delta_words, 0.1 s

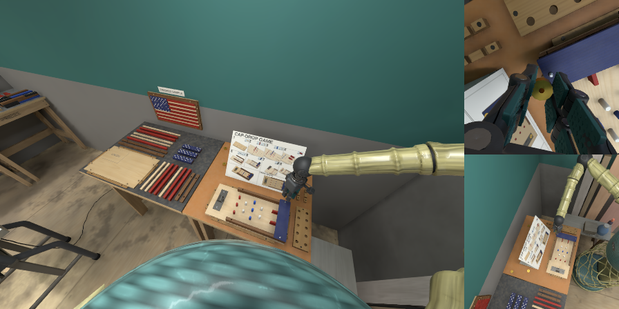R 294 723 407, -1 100 0, -88 0 -48, 22. Base. Camera 1684, 0 72 69, 100 0 0

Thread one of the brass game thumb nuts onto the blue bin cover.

R right 7 down 17 near 20 ccw 14 close 22 B500500500
